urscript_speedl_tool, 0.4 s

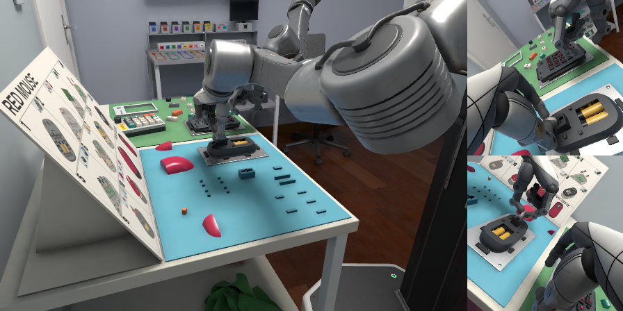R 31 304 894, -11 99 -13, -86 -16 -49, 20, tips 16 26 122, 17 76 123, 7 47 80, -11 43 71. L -42 308 748, 1 99 10, 43 9 -90, 0, tips 18 -41 122, 19 -60 124, 7 -47 72, -10 -45 64. Base. Camera 363, 0 44 90, 100 0 0

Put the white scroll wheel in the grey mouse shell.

speedl(in_tool([0.000, 0.000, 0.000, 0.00, 0.00, 0.00]), a=5) # right
rq_move(206) # right
set_thumb([0.000, 0.000, 0.000]) # right
set_index([0.000, 0.000, 0.000]) # right
set_middle([0.000, 0.000, 0.000]) # right
set_ring([0.000, 0.000, 0.000]) # right
speedl(in_tool([-0.001, 0.004, 0.027, 0.04, 0.00, -0.04]), a=5) # left
rq_move(255) # left
set_thumb([0.000, 0.000, 0.000]) # left
set_index([0.000, 0.000, 0.000]) # left
set_middle([0.000, 0.000, 0.000]) # left
set_ring([0.000, 0.000, 0.000]) # left
set_base([0.000, 0.000, 0.000])
